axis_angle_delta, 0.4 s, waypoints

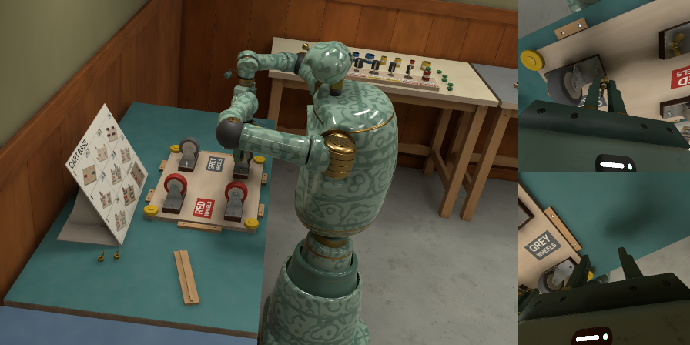R 391 -347 157, 1 0 -100, -30 -96 0, 52. L 372 -74 105, 0 0 -100, 53 85 0, 15. Base. Camera 306 1670 1073, -1 -86 -50, -99 -6 12

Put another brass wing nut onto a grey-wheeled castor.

right position: 0.1 0.0 0.0; rotation: -0.07 0.64 0.76 0.3
left position: -1.1 -1.3 -2.6; rotation: -0.03 0.01 1.00 7.0; gripper: 0.0
base: 0.0 0.0 0.0
